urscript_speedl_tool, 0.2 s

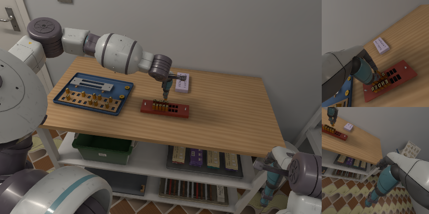R 355 594 328, 0 100 0, 43 0 90, 119, tips 21 -13 152, 30 130 154, 6 130 155. L 70 724 858, 1 100 -2, -16 -2 -99, 1, tips 22 -43 153, 25 -73 155, 8 -56 79. Base. Camera 831, 4 69 72, 100 -6 0

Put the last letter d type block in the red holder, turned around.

speedl(in_tool([0.000, 0.000, 0.000, 0.00, 0.00, 0.00]), a=5) # right
rq_move(0) # right
set_thumb([0.000, 0.000, 0.000]) # right
set_index([0.000, 0.000, 0.000]) # right
set_middle([0.000, 0.000, 0.000]) # right
speedl(in_tool([0.094, -0.002, 0.030, 0.00, 0.00, -0.48]), a=5) # left
rq_move(255) # left
set_thumb([0.000, 0.000, 0.000]) # left
set_index([0.000, 0.000, 0.000]) # left
set_middle([0.000, 0.000, 0.000]) # left
set_base([0.000, 0.000, 0.00])
